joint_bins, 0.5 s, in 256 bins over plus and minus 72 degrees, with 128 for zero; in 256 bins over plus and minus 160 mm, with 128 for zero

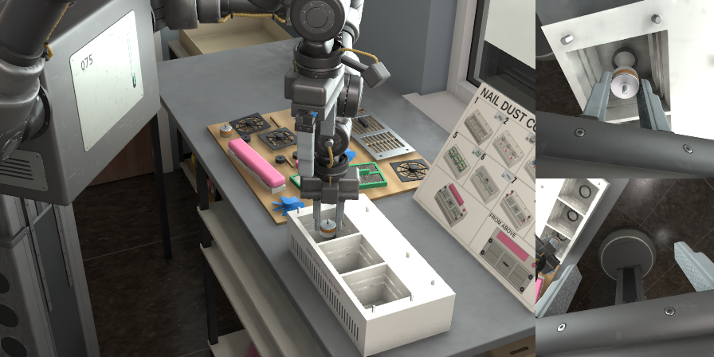R joints 148 -1 -146 97 -28 53 -173, 518 -99 434, 0 0 -100, 0 -100 0, 110. L joints 91 24 -114 107 -67 -6 96, 473 177 95, 0 0 -100, 97 25 0, 30. Torso joints 766. Base. Camera 752 -1014 988, -27 80 -54, 95 31 -1

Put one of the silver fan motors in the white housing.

128 128 128 128 128 128 128 255 120 126 124 120 134 123 122 2 126 128 128 128
